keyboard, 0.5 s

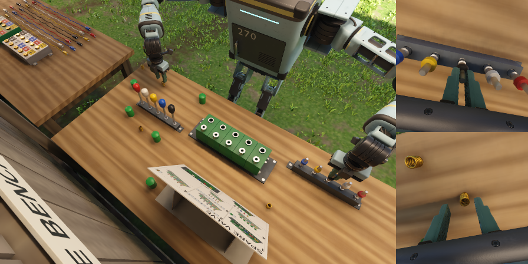R -228 851 871, 1 100 1, 80 0 -60, 40. L 494 798 284, 0 100 0, 80 0 -60, 11. Base. Camera 904, -3 85 52, 100 3 0

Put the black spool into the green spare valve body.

L> r19 x10
